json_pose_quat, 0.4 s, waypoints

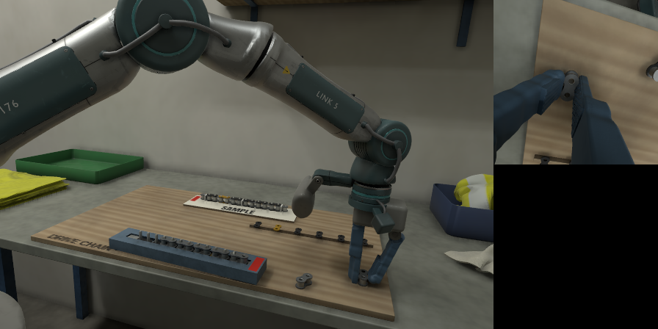R 328 -622 24, 0 1 -100, 19 98 1, 16. Base. Camera -247 -481 345, 97 13 -22, 14 -99 5
{"arm": {"position": [0.328, -0.622, 0.024], "rotation": [0.001, 0.095, 0.995, 0.007], "gripper": 0.016}, "base": [0.000, 0.000, 0.000]}

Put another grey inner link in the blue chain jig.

{"arm": {"position": [0.328, -0.622, 0.032], "rotation": [0.000, 0.098, 0.995, 0.008], "gripper": 0.010}}
